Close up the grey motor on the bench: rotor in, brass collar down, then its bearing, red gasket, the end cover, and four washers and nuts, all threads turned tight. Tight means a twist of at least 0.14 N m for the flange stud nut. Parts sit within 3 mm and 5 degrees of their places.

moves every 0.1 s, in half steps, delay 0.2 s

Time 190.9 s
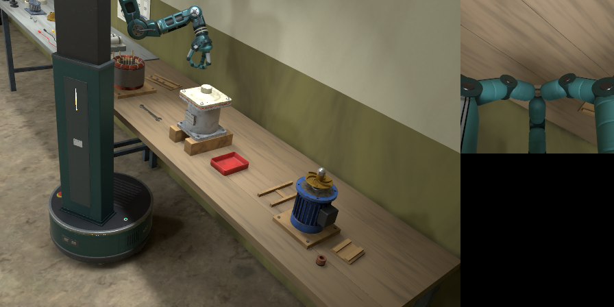C531 R489687755498600500429499571008t500488636i511506636m490506636e416649755

R535476405503494500500
R533482402502494499500
R527490401499496496500
R518502405498496494500
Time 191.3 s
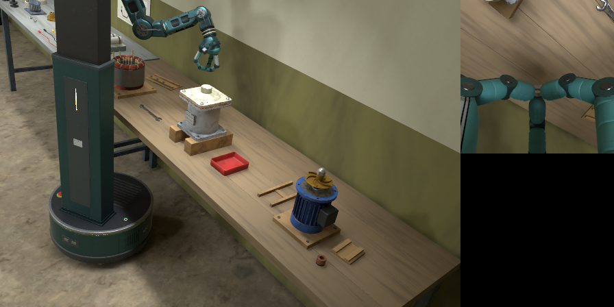C531 R497682734497600502427496568008t500488636i511506636m490506636e424646748

R508514415496498495500t500506496i491494492m509495493
R502514440t500505497i492494493m508495494
R499510466i492494493
R499506486i492494493
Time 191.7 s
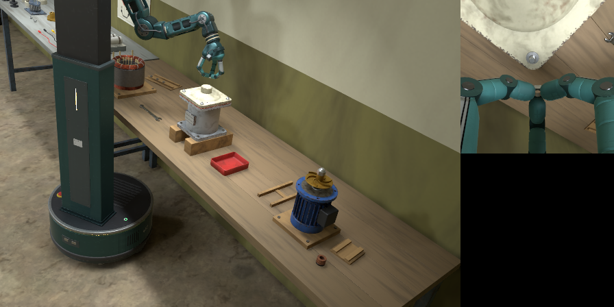C531 R502681716499600502425498566008t500488636i511506636m490506636e428644739

R499502496i492494493
R500500500499500498500i492494493
Ri492494493
hold
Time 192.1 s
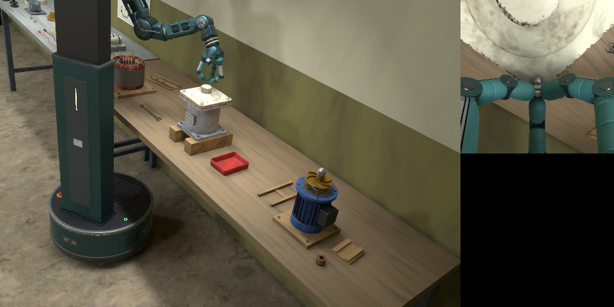C531 R502683709500600501425499566008t500488636i511506636m490506636e428643738

hold
R498500501500496500500
R498502501498492501500
R500504500498492501500
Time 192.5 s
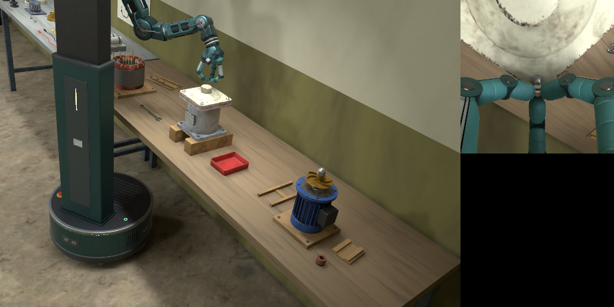C531 R502683709500600501424500566008t500488636i511506636m490506636e427643738

R501504502500490500500
R500504500500488500500
R500504500500488500500
R498504501500490500500
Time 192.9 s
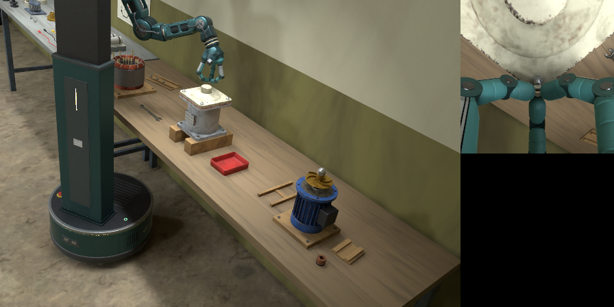C531 R502684709500600500420500560008t500488636i511506636m490506636e427644738

R498504501500490500500
R500504500500488500500
R501504502500488500500
R498504501500490500500
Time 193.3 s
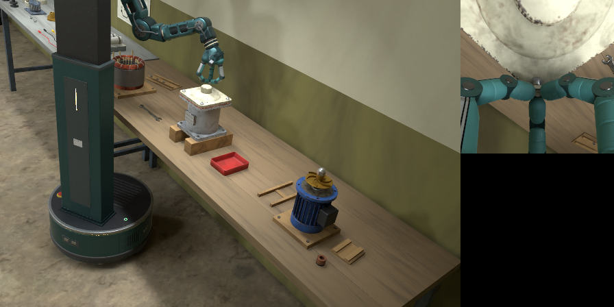C531 R502685709500600500415500553008t500488636i511506636m490506636e426644737

R498506501500490500500
R500508500500492500500
R500510500
R500510500500498500500
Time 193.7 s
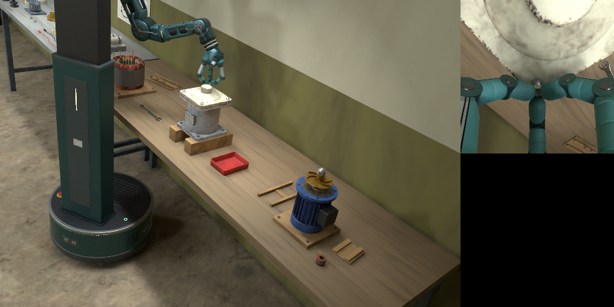C531 R502686709499600500411500546008t500488636i511506636m490506636e425644737

R498508501
R498506501i491494492m509495493
R498506501500500500500t500506495i490493491m510494492
Rt500507495i489492491m511494491
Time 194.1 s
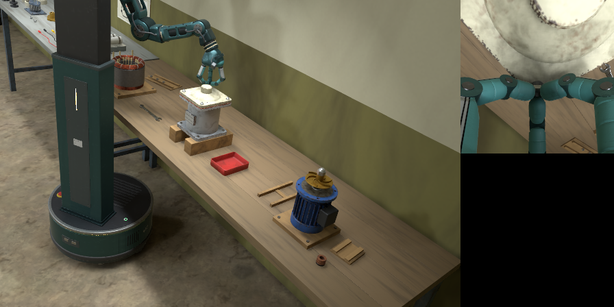C531 R502687709500600499411500545008t500488636i511506636m490506636e425645737

Rt500508495i489492491
R498506501500508500500t500509494i487491489m513492489
R497504500501544502500t500511492i485490486m515491487
R497504500501584502500i485490486m516491486
R497504500500604500500i484490486
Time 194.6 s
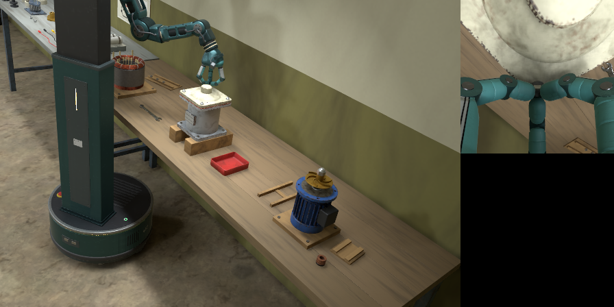C531 R502687709501600499413501550008t500488636i511506636m490506636e425645737

R497504500500608500500i484490486
R497504500500608500500
R497504500498608501500
R497504500500608503500
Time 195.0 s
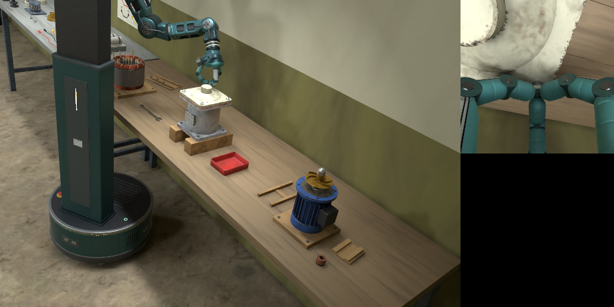C531 R502688709501600500471500596008t500488636i511506636m490506636e431642739

R497504500501608502500
R498504501500608500500
R498504501498600501500i484490486
R498504501500564503500i484490486
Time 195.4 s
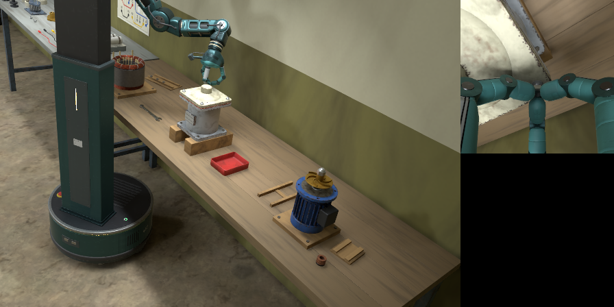C531 R502688709501600500548499588008t500488636i511506636m490506636e444632738

Ri484490486
Ri484490486
Ri485489486
Rt500509494i488492490m512493490
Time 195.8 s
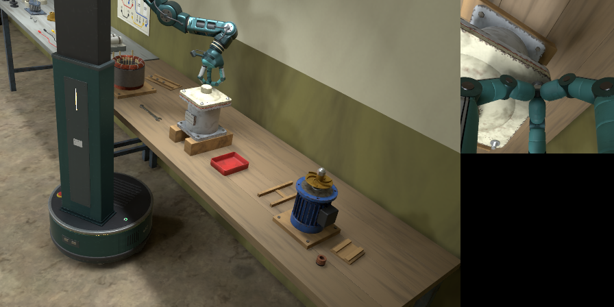C531 R502688709500600499577501564008t500488636i511506636m490506636e451624735

R498502501500498500500t500503498i496497497m505497497
R498502501500490500500t500499500i501500500m499500500
R498502501500454500500t500498500
R498502501500416500500t500497500i502501500m498501500
R497502502500398500500t500497500i503502500m497502500
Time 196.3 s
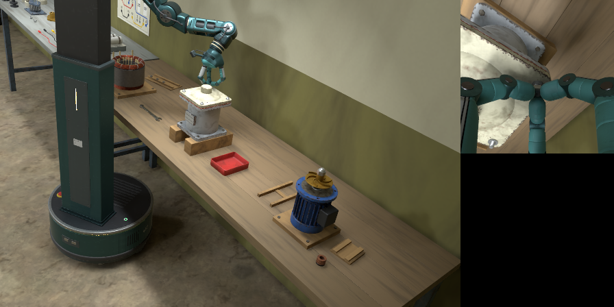C531 R502688709500600500572500569008t500488636i511507636m490506636e451625735

R497500502500392500500t500497500i503502500m496502500
R498500501498392501500i502501500
R499500498500394500500
R499500498500396500500t500499500
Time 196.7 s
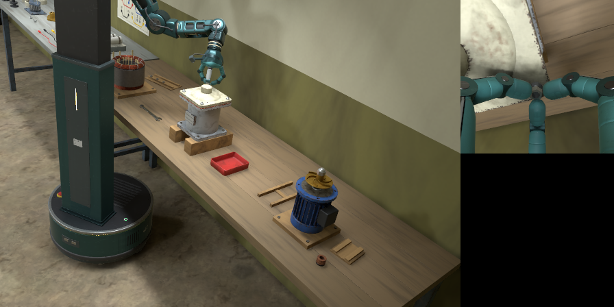C531 R502688709500600500505500600016t500484636i514508636m486508636e440636739

R499500498499396498500
R499500498499396498500
R499498498500402500500
R502498499500438500500
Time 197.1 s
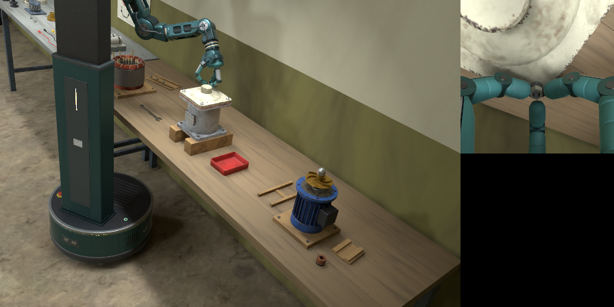C531 R502688709500600500433500574018t500483636i515508636m485509636e429643739

hold
hold
R498502501500500500500
hold
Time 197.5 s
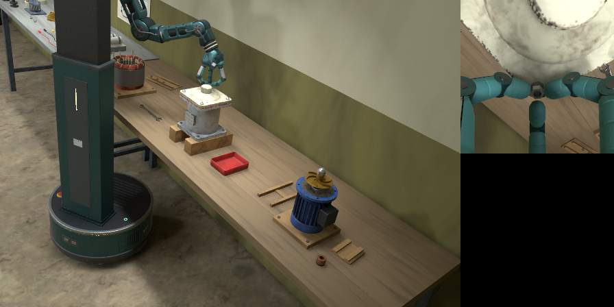C531 R502688709500600499411500545018t500483636i515508636m485509636e425645737

Rt500503500i498499500m502499500
R499500498500502500500t500505500i496498500m504498500
R499502498500512500500
R500502500500548500500t500504500i496498500m504498500
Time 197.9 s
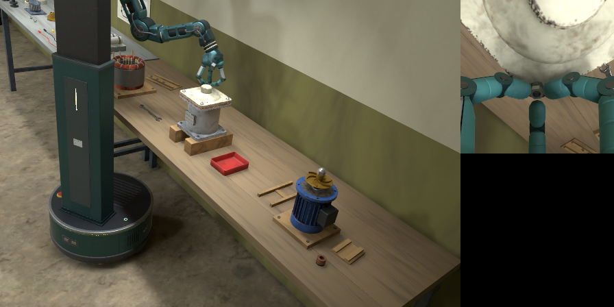C531 R502688709500600499411500545016t500484636i514508636m486508636e425645737

R498502501500584500500t500499500i496498500m502499500
R498502501500602500500t500499500i500500501m501500500
R498502501500604500500t500503498i496498497m505497496
R500502500500606500500i497498497
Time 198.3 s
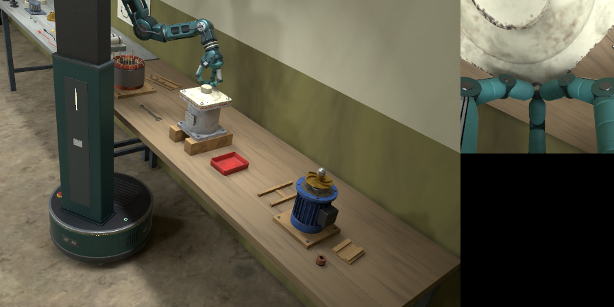C531 R502688709500600500438500578010t500486636i510506636m488507637e427644739

R500502500500606500500
R500502500500606500500
R500502500500604500500t500504498i496498497m506496496
R500502500500604500500
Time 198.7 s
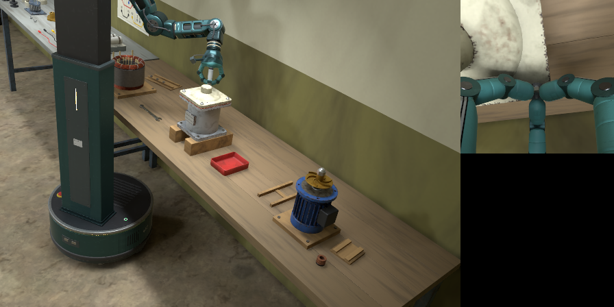C531 R502688709500600500512500599009t500487636i510506636m488507637e437638739

R499502498500598500500t500505498i495497497m507495495
R499500498500562503500t500505497i494496496m508495494
hold
Rt500505497i492495495m509494493
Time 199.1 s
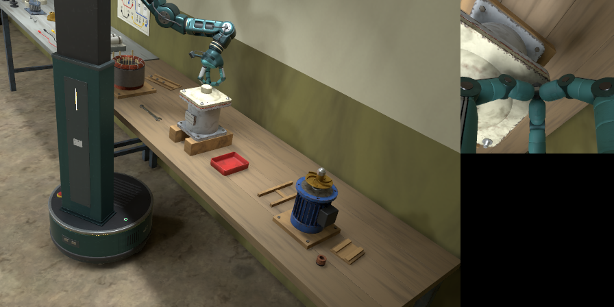C531 R502688709500600499575500566009t500488636i510506636m488507637e449626736

hold
Rt500504497i493496495m508495494
R499502498502498499500t500501499i498499498m503498498
R500502500502488499500t500499500i501500500m499500500
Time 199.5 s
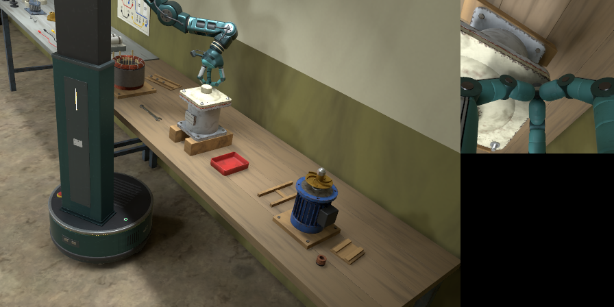C531 R502688709499600499577501563008t500488636i510506636m489507637e452624735

R500502500502452499500t500498500i501501500m499501500
R500502500502414499500t500497500i502501500m498501500
R500500500499396498500t500497500i503502500m497502500
R498500501499394498500t500497500m497502500
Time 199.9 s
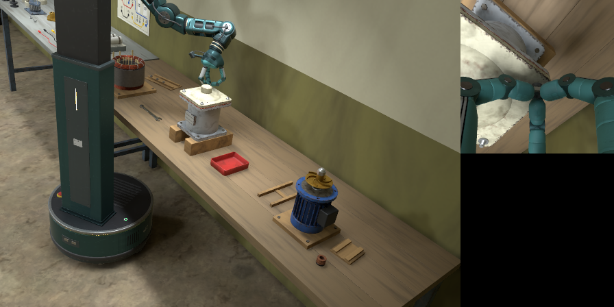C531 R502688709499600500560500580010t500487635i511506636m488507636e449626736

R498500501499394498500i502501500
R500500500499394498500
R499500498500394500500t500499501
R499500498500396500500
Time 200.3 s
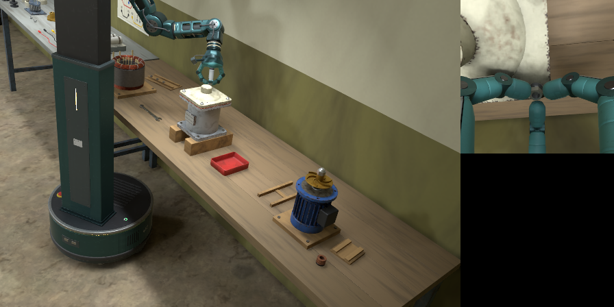C531 R502688709500600500495500600017t500484635i514508636m485509636e437638739

R499500498500396500500i501500501
R499498498500402500500
R502498499499438498500
Rm501500500
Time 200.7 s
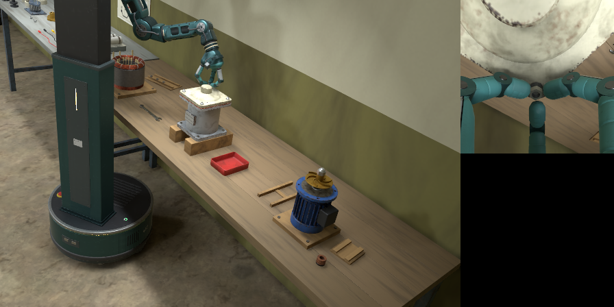C531 R502688709499600500420499560018t500483636i514508636m485509637e427644738

hold
hold
hold
R497500500
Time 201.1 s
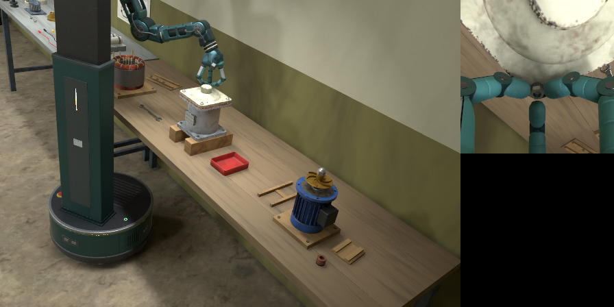C531 R502688709500600499411500545018t500483636i515508637m485509637e425645737

hold
R497502500
hold
hold
hold
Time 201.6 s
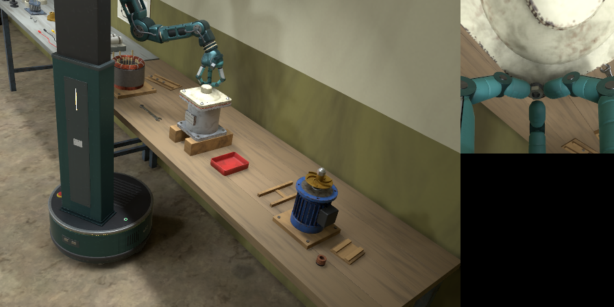C531 R501688709500600499411500545018t500483636i515508637m485509636e424645737

R501498502500502500500t500505500i495497500m504497500
R503498500500510500500
R502500499500546500500t500505500m504497500
R498502501500584500500t500499500m505497500
R498502501500602500500t500502498i496498497m503498497
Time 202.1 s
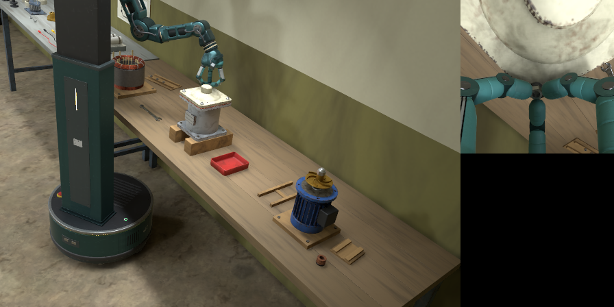C531 R502688709500600499411500546014t500485637i513507637m487508637e425645737

R500502500500604500500t500504497i495497496m504498496
R500502500500606500500
R500500500500606500500m505497496
R500500500500604500500i495497497
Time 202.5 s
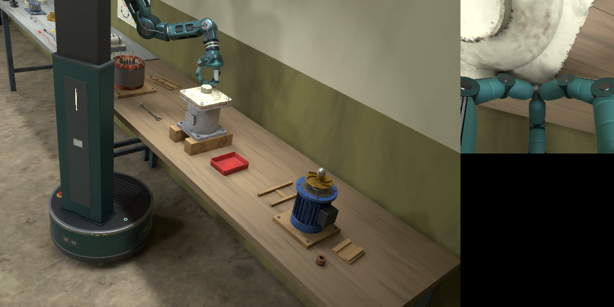C531 R502688709500600500463500593009t500486636i510506636m489506637e432641740

R500500500500604500500i494497496m506496495
R500500500500606500500t500505497m507496495
R499500498498598501500i493496495m508495494
R499500498498560501500
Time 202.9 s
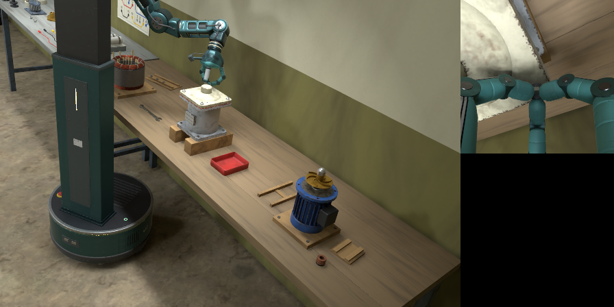C531 R502688709500600500530500595009t500487636i510506636m489507636e444632738

R499500498500522500500t500506496i492495494m509494493
hold
Rt500506496i490494493m510494492
Rt500505497i492495495m508495494
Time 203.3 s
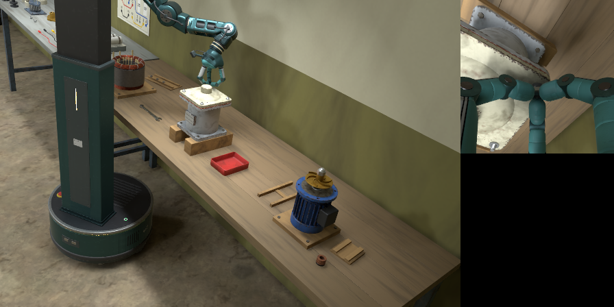C531 R502688709500600499577501564008t500488636i510506636m489506636e451624735

R499500498500498500500t500502499i497498498m503498498
R500500500500488500500t500499500i501500500m499500500
R500500500500452500500t500498500i501501500m499501500
R500502500500416500500t500497500i502501500m498501500
